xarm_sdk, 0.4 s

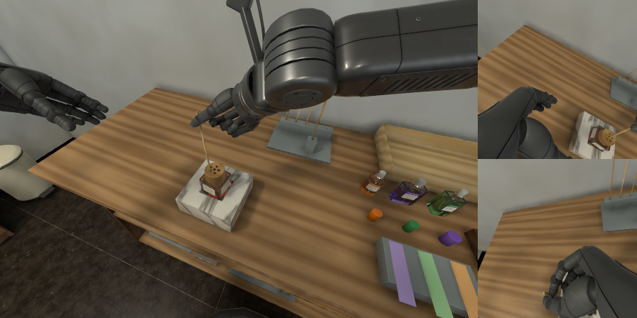R 480 36 241, 14 81 -57, 79 -44 -43, 0, tips 18 26 125, 20 38 114, 5 34 93, -10 40 66, -21 40 59. L 467 238 269, -13 -75 -64, -92 -15 36, 96, tips 15 12 123, 21 -106 124, 4 -106 125, -13 -107 122, -28 -104 102. Base. Head -4 36. Camera 167 -5 457, 69 -6 -72, -8 -100 1
right.set_servo_cartesian([479.5, 36.5, 240.5, -143.3, -44.3, 33.5])
right.set_gripper_position(0)
right.move_thumb(18.1, 26.1, 125.0)
right.move_index(19.7, 38.1, 113.6)
right.move_middle(5.2, 34.0, 93.4)
right.move_ring(-9.8, 40.4, 66.2)
right.move_little(-21.1, 39.6, 59.2)
left.set_servo_cartesian([466.9, 238.0, 269.0, 150.9, -42.5, -60.1])
left.set_gripper_position(850)
left.move_thumb(15.0, 12.0, 123.1)
left.move_index(21.1, -105.7, 124.2)
left.move_middle(4.0, -106.2, 125.3)
left.move_ring(-12.6, -106.9, 121.5)
left.move_little(-28.2, -104.4, 102.2)
base.move(0.0, 0.0, 0.0)
head.move(-4.4, 36.2)

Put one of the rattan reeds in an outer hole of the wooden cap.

right.set_servo_cartesian([475.8, 34.2, 213.8, -143.3, -44.3, 33.5])
right.move_thumb(18.2, 30.9, 124.0)
right.move_index(18.7, 35.9, 112.0)
right.move_middle(5.2, 33.9, 93.8)
right.move_ring(-9.8, 40.3, 66.0)
right.move_little(-20.8, 39.6, 59.1)
left.set_servo_cartesian([467.0, 237.8, 269.1, 150.9, -42.5, -60.1])
